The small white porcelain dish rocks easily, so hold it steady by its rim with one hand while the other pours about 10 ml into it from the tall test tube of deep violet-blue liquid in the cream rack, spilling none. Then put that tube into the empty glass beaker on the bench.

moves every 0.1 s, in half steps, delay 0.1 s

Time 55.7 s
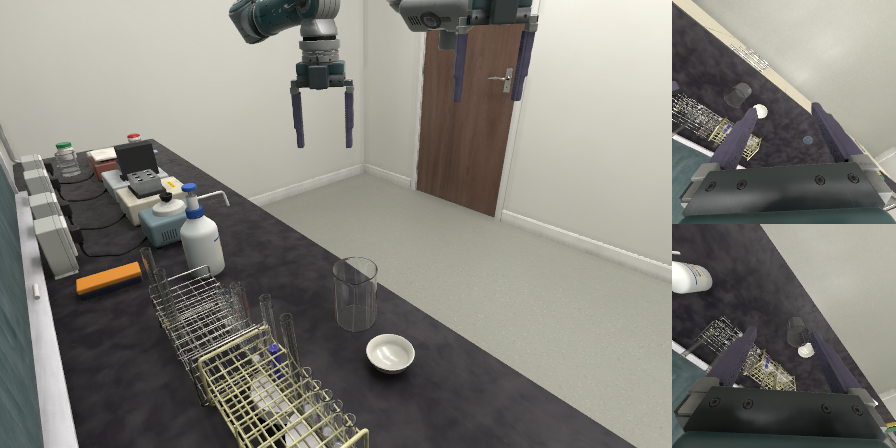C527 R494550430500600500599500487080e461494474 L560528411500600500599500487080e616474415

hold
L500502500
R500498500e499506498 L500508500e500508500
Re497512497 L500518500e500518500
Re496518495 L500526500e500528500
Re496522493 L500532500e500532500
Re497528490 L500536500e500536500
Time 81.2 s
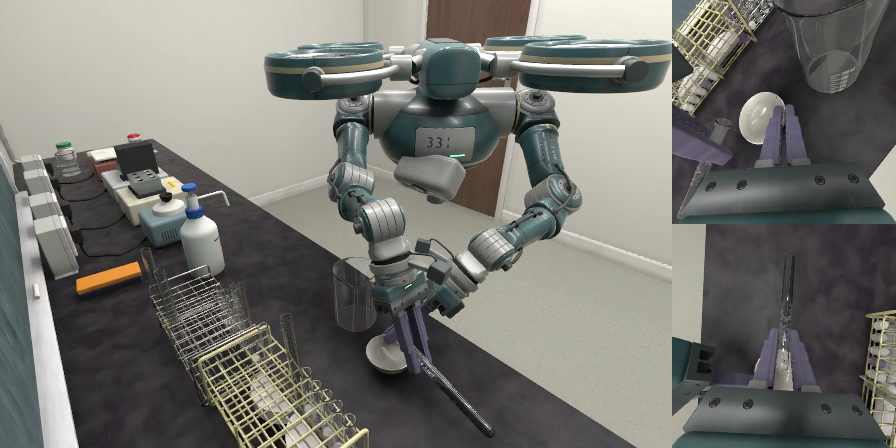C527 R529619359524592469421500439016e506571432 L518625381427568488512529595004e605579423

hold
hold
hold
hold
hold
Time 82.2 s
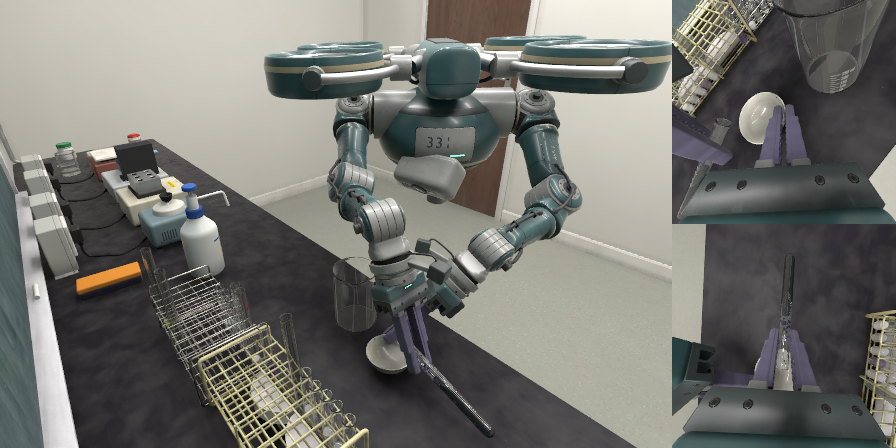C527 R529619359524592469421500439016e506571432 L518625381427568488512529595004e605579423

hold
hold
hold
hold
hold
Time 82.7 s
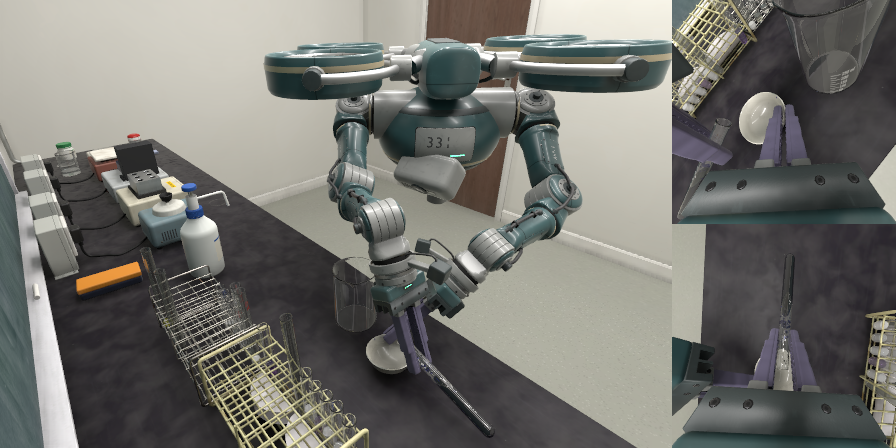C527 R529619359524592469421500439016e506571432 L518625381427568488512529595004e605579423

hold
hold
hold
hold
R500512500494502495500
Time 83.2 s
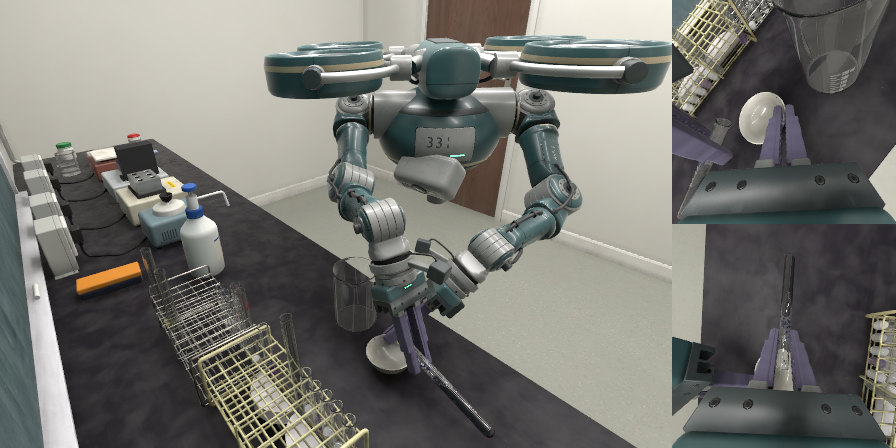C527 R529619359524592469421500439016e506571432 L518625381427568488512529595004e605579423

R502524499489500491500e479536519
R502532499483500486500
R501528497483500486500
R501518497483500486500
R501506497486500490500
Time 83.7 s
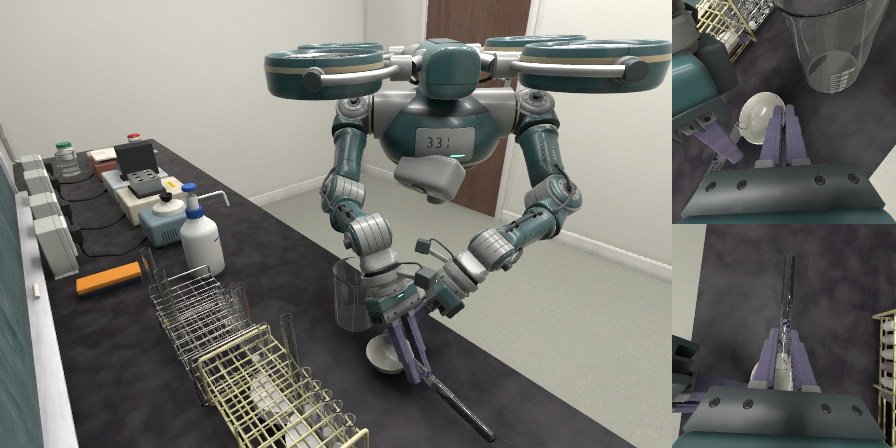C527 R529625358532585458421500439016e501581438 L518625381427568488512529595004e605579423

R500500500489500491500
R502498499491500492500
R502498499492500494500
R499498498494500495500
R500498500495500497500
